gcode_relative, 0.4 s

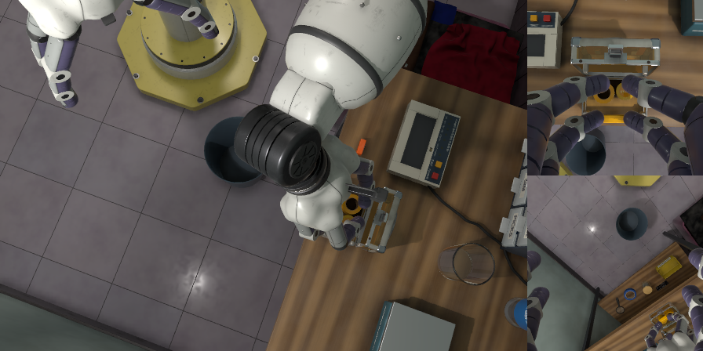R 549 -158 333, 0 0 -100, -5 100 0, 202, tips 29 -117 235, 29 116 235, -29 116 235, -29 -116 235. L 898 73 94, 30 32 -90, 71 -70 -1, 15, tips 29 21 232, 29 -20 232, -29 -29 235, -29 26 234. Camera 918 -110 959, -16 7 -98, 43 90 0

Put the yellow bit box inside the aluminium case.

T1 G91 G1 X0.0 Y-0.1 Z0.0
T2 G91 G1 X10.1 Y6.3 Z-9.5 A-0.5 B2.2 C1.4 S15.4
